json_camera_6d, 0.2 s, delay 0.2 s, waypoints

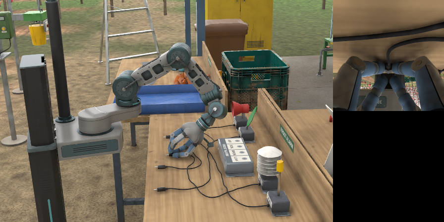R 29 172 1983, -72 67 19, -45 -23 -86, 18, tips 0 -21 156, 21 0 156, 0 17 155, -16 0 155. Base. Camera 847, -4 -94 -33
{"arm": {"position": [0.029, 0.172, 1.983], "rotation": [0.529, 0.707, -0.469, -0.450, -0.234, -0.862], "gripper": 0.018, "thumb": [0.000, -0.021, 0.156], "index": [0.021, 0.000, 0.156], "middle": [0.000, 0.017, 0.155], "ring": [-0.016, 0.000, 0.155]}, "base": [0.000, 0.000, 0.000]}

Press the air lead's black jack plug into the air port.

{"arm": {"position": [0.030, 0.155, 1.977], "rotation": [0.530, 0.706, -0.469, -0.449, -0.235, -0.862], "gripper": 0.000, "thumb": [0.000, 0.001, 0.144], "index": [-0.013, 0.000, 0.135], "middle": [0.000, -0.011, 0.137], "ring": [0.012, 0.000, 0.137]}, "base": [0.000, 0.000, 0.000]}
